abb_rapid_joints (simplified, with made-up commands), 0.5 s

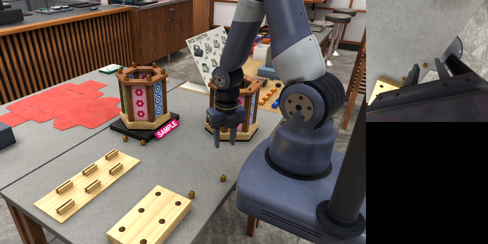R joints 14 33 130 -3 18 30, 291 -59 111, -2 -1 -100, -66 -75 2, 42. Torso joints 588. Base. Camera -20 666 628, 47 -73 -49, -84 -54 -1
MoveAbsJ [13.7,33.0,130.1,-2.6,18.0,29.7], v10, fine, tool0;
g_MoveTo 42.1;
Set_torso [587.7];
Set_base [0.0,0.0,0.0];

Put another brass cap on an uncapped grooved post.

MoveAbsJ [2.8,47.2,133.9,-2.9,-0.3,44.4], v200, fine, tool0;
